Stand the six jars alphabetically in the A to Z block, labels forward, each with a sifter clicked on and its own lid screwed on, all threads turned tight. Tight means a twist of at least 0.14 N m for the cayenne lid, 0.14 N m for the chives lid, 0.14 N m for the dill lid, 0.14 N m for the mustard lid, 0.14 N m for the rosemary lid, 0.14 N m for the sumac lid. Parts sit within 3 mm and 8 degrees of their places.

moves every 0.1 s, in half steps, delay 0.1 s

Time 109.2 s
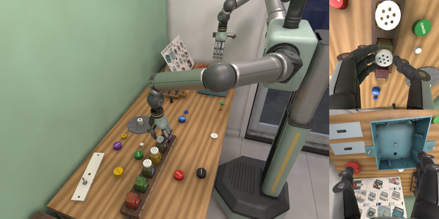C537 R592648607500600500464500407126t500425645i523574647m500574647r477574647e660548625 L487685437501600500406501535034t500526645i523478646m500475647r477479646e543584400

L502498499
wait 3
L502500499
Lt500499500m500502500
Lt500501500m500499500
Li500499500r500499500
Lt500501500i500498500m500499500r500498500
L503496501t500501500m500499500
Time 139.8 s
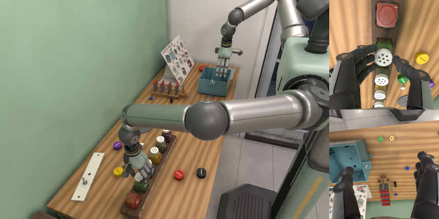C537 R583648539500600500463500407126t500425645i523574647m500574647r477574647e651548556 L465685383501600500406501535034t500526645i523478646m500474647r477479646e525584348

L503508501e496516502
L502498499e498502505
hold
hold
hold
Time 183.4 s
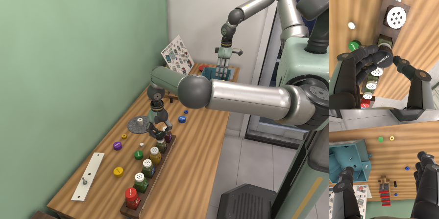C537 R583648539500600500463500407126t500425645i523574647m500574647r477574647e652548556 L487676438500600500599500487040t500527644i523480645m500469647r477478645e521581376

L502502499
L504506498
L504506500
L504506500
L504506500
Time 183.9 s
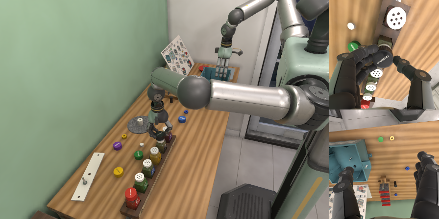C537 R583648539500600500463500407126t500425645i523574647m500574647r477574647e651548556 L487678438500600500599500487040t500527644i523480645m500469647r477478645e520582377

L504508498
L502508499
L501508497
L501508497
L501510497
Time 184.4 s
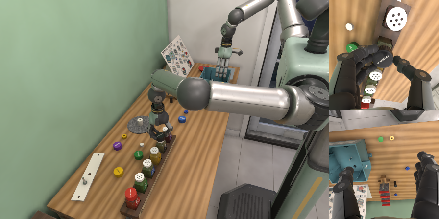C537 R583648539500600500463500407126t500425645i523574647m500574647r477574647e651548556 L487680438500600500599500487040t500527644i523480645m500469647r477478645e520583377

L502510499
L504510498
L503510496
L503510496
L501508497
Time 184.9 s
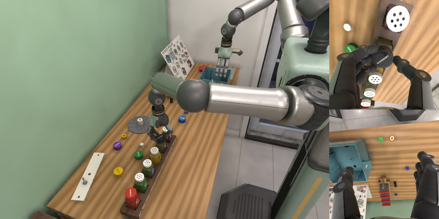C537 R583648539500600500463500407126t500425645i523574647m500574647r477574647e651548556 L487683438500600500599500487040t500527644i523480645m500469647r477478645e520585377

L502508499
L502498499
hold
hold
hold
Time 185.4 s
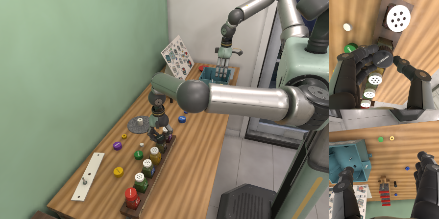C537 R583648539500600500463500407126t500425645i523574647m500574647r477574647e651548556 L487683438500600500599500487040t500527644i523480645m500469647r477478645e520585377

hold
hold
L502500499500518500500
L504502498500540500500i500502499m500515496r500502500
L503504496500570500500
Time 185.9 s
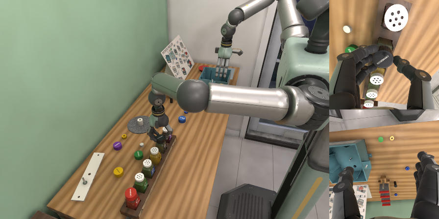C537 R583648539500600500463500407126t500425645i523574647m500574647r477574647e651548556 L487684438499600500596501473040t500527644i523480645m500470647r477478645e520585377

L503504496502594499500e504482512
L503504496502606499500
L501502497500608500500
L500502496499610498500
L500504496499610498500e501498511
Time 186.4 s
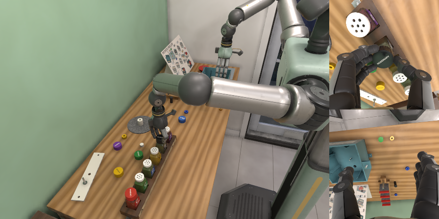C537 R583648539500600500463500407126t500425645i523574647m500574647r477574647e651548556 L487684438500600500542501409040t500527644i523481645m500470646r477478646e521580379

L499502498502612499500e498506505
L501502497502610499500e497508504
L501504497502610499500
L499504498500608500500e499506507
L501502497500610500500
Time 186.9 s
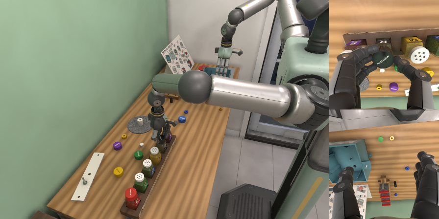C537 R583648539500600500463500407126t500425645i523574647m500574647r477574647e651548556 L487684438500600500435500424040t500527644i523481645m500470646r477479646e521579380

L501502497502610499500e498508510
L500502500501610497500e497516504
L500502500500612500500
L502502499500612500500e500502509
L502502499500610500500e497510508
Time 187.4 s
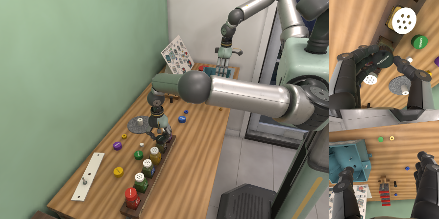C537 R583648539500600500463500407126t500425645i523574647m500574647r477574647e652548556 L486684438500600499402500518040t500527644i523481645m500470646r477479646e521580381

L502502499502610499500
L502502499501608497500e500502504
L502502499499608498500
L503502501500608500500e499506507
L503502501502612499500e498508505
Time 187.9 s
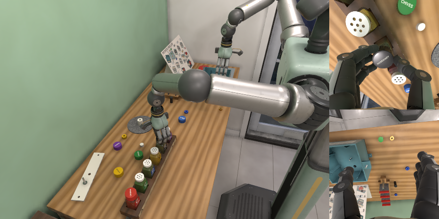C537 R583648539500600500463500407126t500425645i523574647m500574647r477574647e651548556 L486684438500600499466501594040t500527644i523481645m500470646r477479646e521579381

L502502499502610499500e499504503
L502502499502608499500e499506503
L504502498500608500500e499504507
L504502498500608500500
L502502499502604499500i500500501
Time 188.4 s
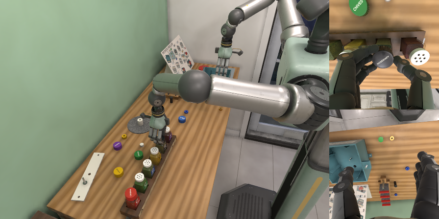C537 R583648539500600500463500407126t500425645i523574647m500574647r477574647e651548556 L487685439499600500562501578040t500527644i523481645m500470646r477478646e521578381

L501502497502582499500
L501502497500554500500
L501502497500526500500
L501502497500508500500
hold
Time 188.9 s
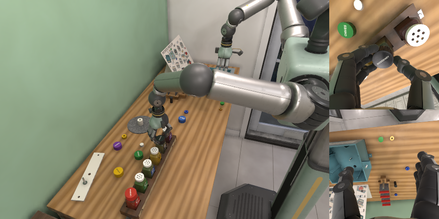C537 R583648539500600500463500407126t500425645i523574647m500574647r477574647e651548556 L487685439499600500590501543040t500527644i523480646m500470646r477478646e522575383

hold
L502504499t500494499m500507499r500501500
Lt500501500m500501500r500501500
Li500499500m500499500r500499500
Lt500501500r500499500
Lt500501500i500498500m500499500r500498500
L501496497t500501500i500498500m500499500r500498500
L501486497t500505500i500494500m500495500r500494500
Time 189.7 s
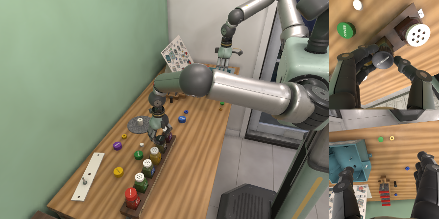C537 R583648539500600500463500407126t500425645i523574647m500574647r477574647e651548556 L487685439499600500590501543043t500529644i523479646m500468647r477477646e522576383

L501480497500496500500t500509500i500488501m500493500r500488500
L501480497500482500500m500495500r500490501
L502484499500462500500t500505501i500491501m500498500
L501490497500432500500t500501500m500501500
L499498498500408500500m500502500
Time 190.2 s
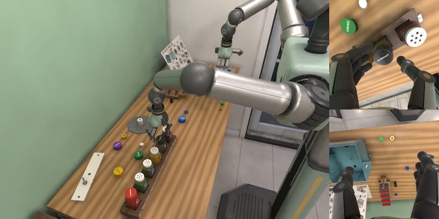C537 R583648539500600500463500407126t500425645i523574647m500574647r477574647e652548556 L487681439500600500583501556057t500537645i523468647m500462647r477466647e522574382

L498500496500396500500t500499500m500503500
L501498497499392503500
L503498496499392503500
L503500496500392500500
L501500497500392500500
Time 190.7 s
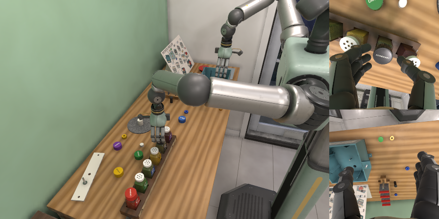C537 R583648539500600500463500407126t500425645i523574647m500574647r477574647e652548556 L486681438500600500492500600054t500536645i523466647m500465647r477466647e520583378

L501500497500390500500e497516499
L501498497498390501500e500502504
L501498497498394501500e500502504
L504498498499392503500e500500504
L503498496501390502500e499502503
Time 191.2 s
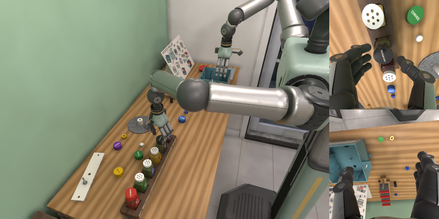C537 R583648539500600500463500407126t500425645i523574647m500574647r477574647e651548556 L486681438500600500411500545054t500536645i523466647m500465647r477466647e520585377

L501498497500390500500e500500504
L503500496500392500500e500502504
L504498498500392500500e500502504
L504498498500394500500e499506503
L501502497498392501500e500502504
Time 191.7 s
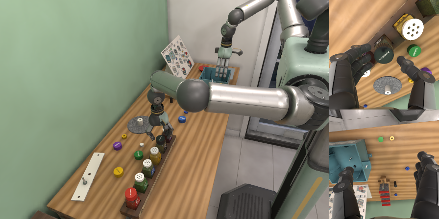C537 R583648539500600500463500407126t500425645i523574647m500574647r477574647e652548556 L487681438500600500416500446054t500536645i523466647m500465647r477466647e520585377

L501508497498398501500
L502512499501420502500
L503516496501446502500
L503510496500472500500
hold
